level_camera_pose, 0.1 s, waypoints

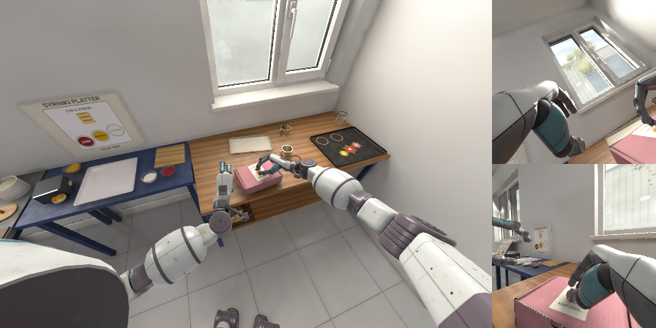R 79 709 585, -74 67 -5, -48 -49 73, 6, tips 23 44 153, 30 71 155, 6 71 154. L -89 621 490, -5 50 86, 4 86 -50, 60, tips 21 -18 153, 30 -98 155, 6 -98 155. Base. Head 11 48. Camera 802, 0 75 67, 100 0 0
R520677396426567495452451573006t500500500i500500500m500500500 L478655373495550586504586450060t500500500i500500500m500500500 B500500500 E500500

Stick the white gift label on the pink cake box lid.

R520680394426567494451452573027t492479503m500499500 L478656373494551586504586450060t500499500 E501500
